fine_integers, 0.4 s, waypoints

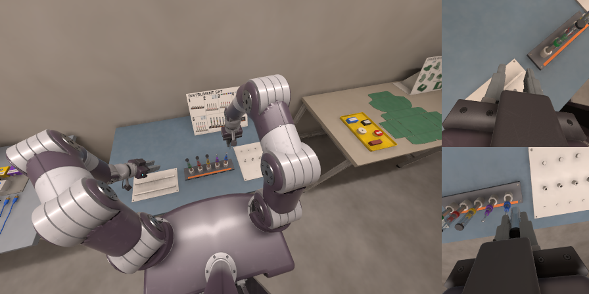R 434 -168 229, 1 -1 -100, 0 -100 1, 18. L 421 248 179, 43 -52 -74, -76 -65 1, 34. Base. Camera 11 -15 886, 53 -12 -84, -23 -97 0
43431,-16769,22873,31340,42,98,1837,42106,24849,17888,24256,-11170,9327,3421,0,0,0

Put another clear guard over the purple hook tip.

41586,-9137,24059,31436,62,-10,38,42096,24877,17890,24262,-11172,9328,3421,6,-9,-2
